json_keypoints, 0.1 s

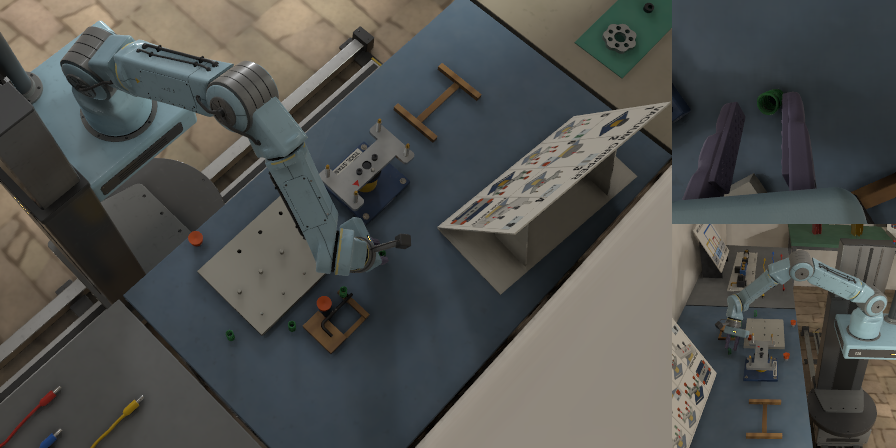R 209 -647 840, 51 -20 -83, -38 -93 -1, 30. Base. Camera -267 -945 2387, 28 25 -93, 70 -72 2
{"arm": {"points": [147.0, -623.1, 939.9, 218.1, -623.9, 840.0, 199.4, -670.0, 839.5]}, "base": [0.0, 0.0, 0.000]}

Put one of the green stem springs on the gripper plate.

{"arm": {"points": [152.6, -624.6, 929.8, 218.1, -639.3, 829.9, 210.6, -657.9, 829.7]}, "base": [-0.1, 0.0, 0.000]}
